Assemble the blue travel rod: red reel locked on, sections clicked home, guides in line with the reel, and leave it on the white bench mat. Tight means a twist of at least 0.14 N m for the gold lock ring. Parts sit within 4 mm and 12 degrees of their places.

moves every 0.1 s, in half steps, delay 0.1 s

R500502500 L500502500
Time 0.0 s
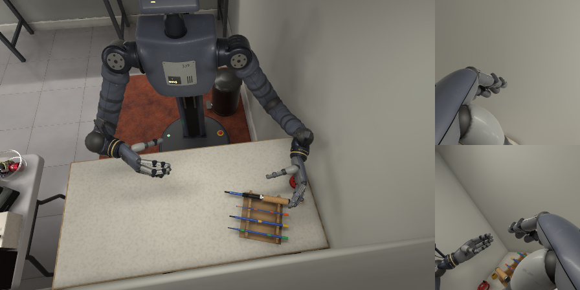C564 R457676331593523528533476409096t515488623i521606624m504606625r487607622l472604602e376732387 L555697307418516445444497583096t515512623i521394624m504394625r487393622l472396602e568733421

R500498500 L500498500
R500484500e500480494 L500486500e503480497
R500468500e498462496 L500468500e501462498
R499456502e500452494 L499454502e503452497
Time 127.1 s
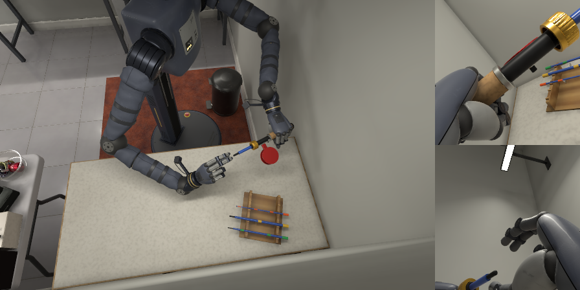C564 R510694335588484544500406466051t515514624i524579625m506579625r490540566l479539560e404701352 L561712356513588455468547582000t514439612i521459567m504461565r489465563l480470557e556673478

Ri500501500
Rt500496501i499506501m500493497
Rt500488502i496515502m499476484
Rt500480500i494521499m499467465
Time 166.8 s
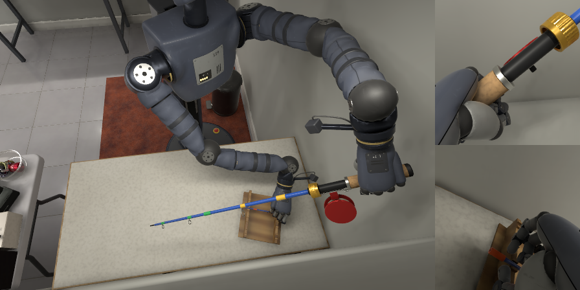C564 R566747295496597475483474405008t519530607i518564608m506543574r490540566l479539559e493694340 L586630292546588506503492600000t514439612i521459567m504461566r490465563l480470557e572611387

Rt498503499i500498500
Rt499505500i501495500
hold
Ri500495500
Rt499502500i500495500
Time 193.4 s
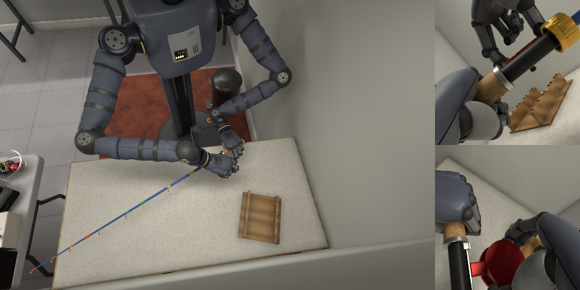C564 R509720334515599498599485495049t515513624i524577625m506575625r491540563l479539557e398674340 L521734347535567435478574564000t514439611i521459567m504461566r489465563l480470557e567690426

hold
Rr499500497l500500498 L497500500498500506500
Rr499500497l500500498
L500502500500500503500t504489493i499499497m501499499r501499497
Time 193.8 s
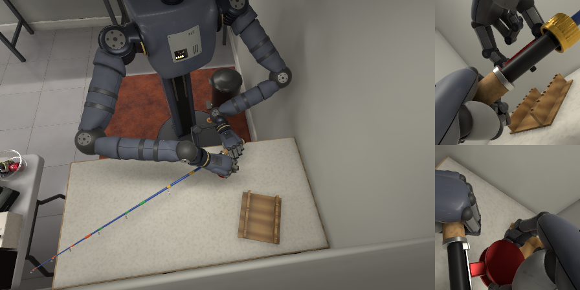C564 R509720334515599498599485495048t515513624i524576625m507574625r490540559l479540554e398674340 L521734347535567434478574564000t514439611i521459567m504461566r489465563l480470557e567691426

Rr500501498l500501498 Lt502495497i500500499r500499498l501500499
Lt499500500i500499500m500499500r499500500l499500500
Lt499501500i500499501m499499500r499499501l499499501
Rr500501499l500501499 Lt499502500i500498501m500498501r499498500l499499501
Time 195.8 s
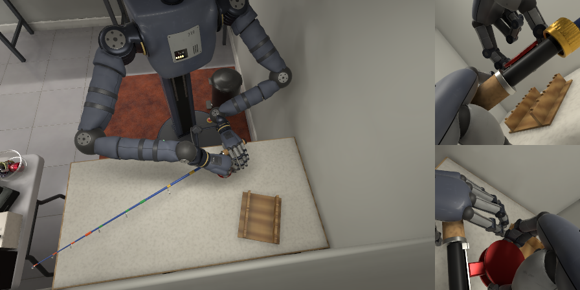C564 R509720334516599498599484495048t516512624i524576625m506573625r490542556l478542551e398674341 L521734347534568435477573564096t515512623i521394624m504394625r487393622l472396602e567690426

R505502497 L484468531498500499500e507490498
R515504498499500502500 L473456549497500497500e507490498
R527504500497502503500 L466452566498502496500e504508514
R543502503495502503500 L464460577497504495500e500536543
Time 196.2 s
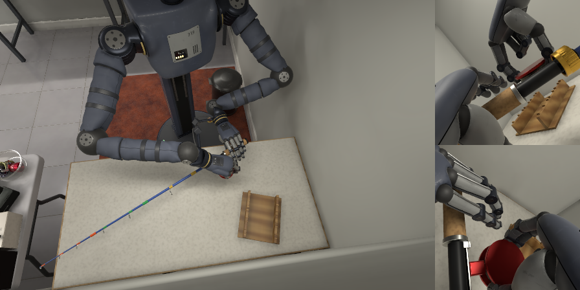C564 R512721333516599497599484495047t516512624i523575625m507573625r490542556l478542551e401675340 L516724358535566434479574563096t515512623i521394624m504394625r487393622l472396602e568690427

R557504508495502503500 L466472584e493558563
R570510514495502503500 L473486591497502497500e490564579
R576518519495502503500 L478494595e486562592
R574528522496502502500 L485498596499498502500e484556603
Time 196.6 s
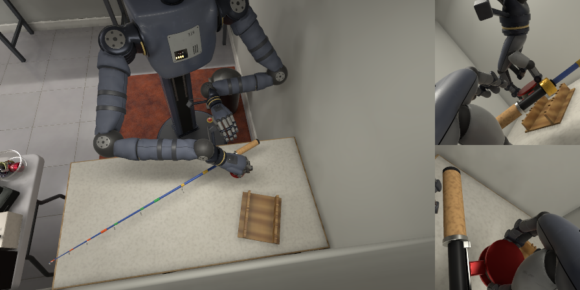C564 R526723335513599493599486494047t516512624i523575625m507573625r490542556l478542551e416677340 L509720377535565432481576563096t515512623i521394624m504394625r487393622l472396602e566704444

R565538523497504500500 L491496596502496504500e480548610
R549552519497502500500 L490492593503496505500e478540613
R533562513497502500500 L490488581503496503500e474530608
R513564506t500532494m499484495r499501499 L493492547e482516566
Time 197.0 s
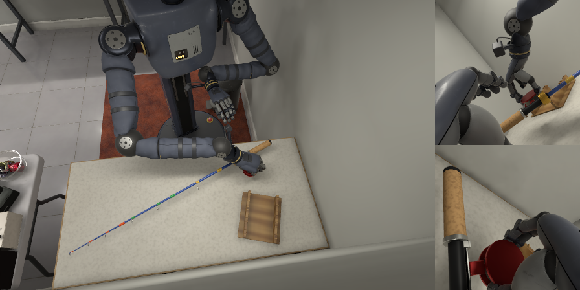C564 R538734339513599491599487493047t516512624i523575625m507573625r490542556l478542551e428683343 L507718397534567435477574564096t515512623i521394624m504394625r487393622l472396602e562712468

R502558501 L498500514
R498548499
R501538498
R500530500
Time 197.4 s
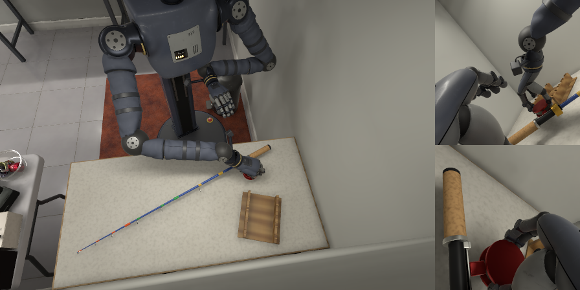C564 R538744339513599491599487492047t516512624i523575625m506573625r489543556l478542551e430688346 L507717398535567435477574564096t515512623i521394624m504394625r487393622l472396602e561713471

R499522502
R499516502 L499502502
R500514500
R500508500
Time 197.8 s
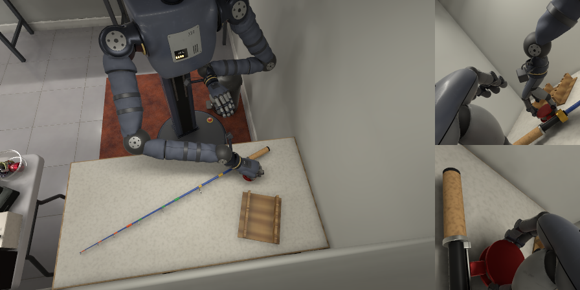C564 R538748339513599491599486492047t516512624i523575625m506573625r489543556l478542551e430689348 L507717399535567435477574564096t515512623i521394624m504394625r487393622l472396602e561713471

hold
hold
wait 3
L497502500
R500498500
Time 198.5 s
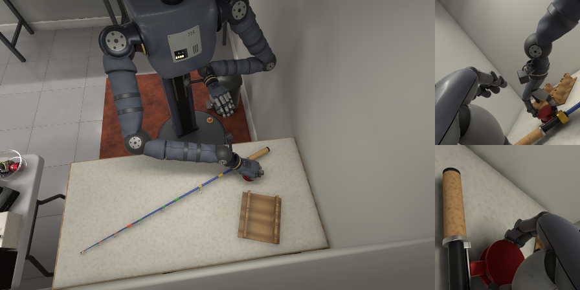C564 R538748339513599491599486492047t516512624i523575625m506573625r489543556l478542551e430689348 L507717399535567435477574564096t515512623i521394624m504394625r487393622l472396602e561713471

hold
hold
Rt500532493
hold
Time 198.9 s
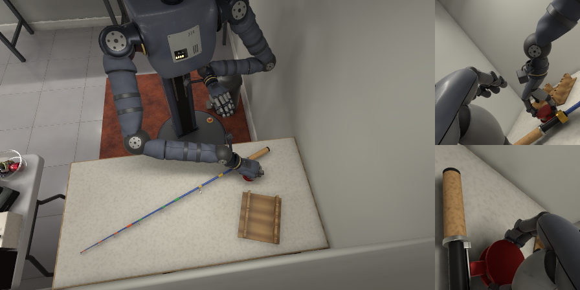C564 R538748339513599491599486492047t516512624i523575625m506573625r489543556l478542551e430689348 L507717399535567435477574564096t515512623i521394624m504394625r487393622l472396602e561713471

Rt500516498i500492499m500492498
Rt501500500i500499500m500499500
Rt501499500i500501500m500501500
Rt501498500i499503500m500503500
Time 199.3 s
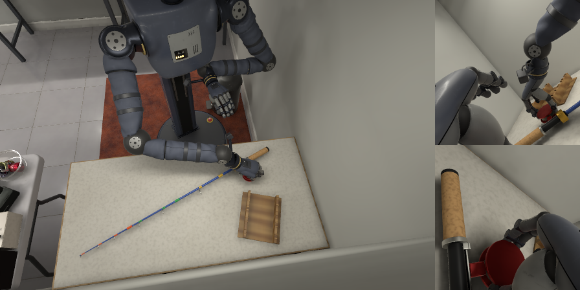C564 R538748339513599491599486492051t515510624i524576625m506574625r489543556l478542551e430689348 L507717399535567435477574564096t515512623i521394624m504394625r487393622l472396602e561713471

Rt500498500i500504500m500504500
Rt500495500i500508500m500512500r500499502l500499501
Rt500486500i500518500m500519500r501497503l500500503
Ri500515500m500519500r500499505l500499503
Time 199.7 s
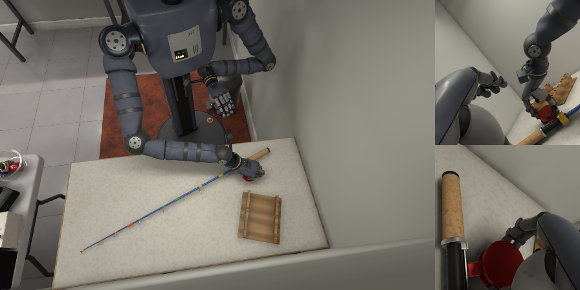C564 R538748339513599491599486492071t516502624i524588626m506587626r490541558l478541552e430689347 L507717399535567435477574564096t515512623i521394624m504394625r487393622l472396602e561713471

Rt500494500m500511500r500499504l501498506
Rt500501500m500503500
Rr500500502
Rr500500502l500500502
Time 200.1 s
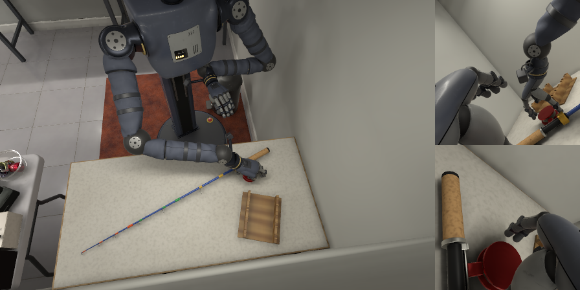C564 R538748339513599491599487492085t516497624i523596625m506597626r490541562l478539558e430689347 L507717399535567435477574564096t515512623i521394624m504394625r487393622l472396602e561713471

Rr500500502
Rr500500502
Rr500500502
Rr500500502
R500498500l501500500
R499494502
R497486500
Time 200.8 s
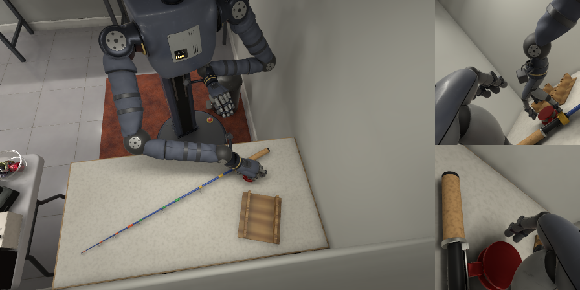C564 R538747340513599491599487492085t516497624i523596625m506597626r490541566l479539559e430689347 L507717399535567435477574564096t515512623i521394624m504394625r487393622l472396602e561713471

R496480502
R495466503
R493450505e487472481
R492432506
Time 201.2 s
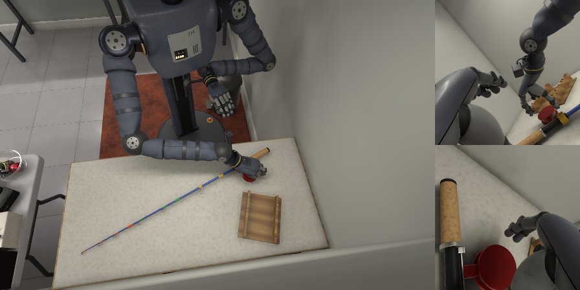C564 R537741340513599491599487492085t516497624i523597625m506597626r490541566l479539559e428686345 L507717399535567435477574564096t515512623i521394624m504394625r487393622l472396602e561713471

R489420506
R489424506
R492440506
R493462505
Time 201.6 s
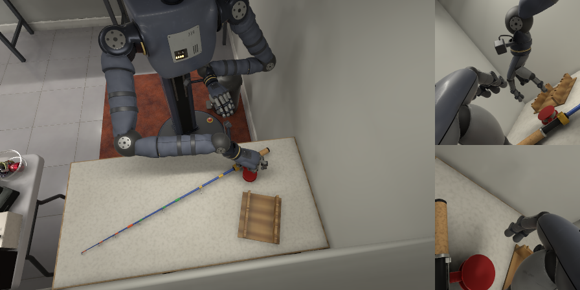C564 R535723342513599491599486492085t516497624i523597625m506597626r490541566l479539559e425679341 L506717399535567435477574564096t515512623i521394624m504394625r487393622l472396602e561713471

hold
hold
hold
R500502500
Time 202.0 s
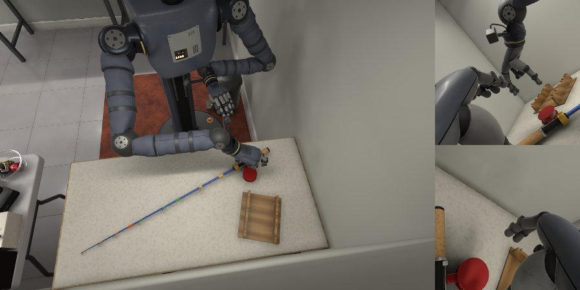C564 R535721342513599491599487492085t516497624i523597625m506597626r490541566l479539559e425678341 L507717399535567435477574564096t515512623i521394624m504394625r487393622l472396602e561713471

hold
hold
hold
hold
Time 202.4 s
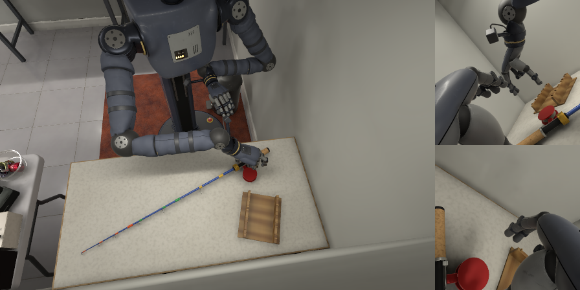C564 R535721342513599491599487492085t516497624i523597625m506597626r490541566l479539559e425678341 L507717399535567435477574564096t515512623i521394624m504394625r487393622l472396602e561713471

hold
hold
hold
hold
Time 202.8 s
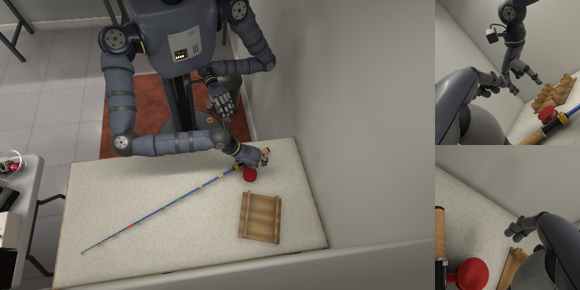C564 R535721342513599491599487492085t516497624i523597625m506597626r490541566l479539559e425678341 L507717399535567435477574564096t515512623i521394624m504394625r487393622l472396602e561713471

done
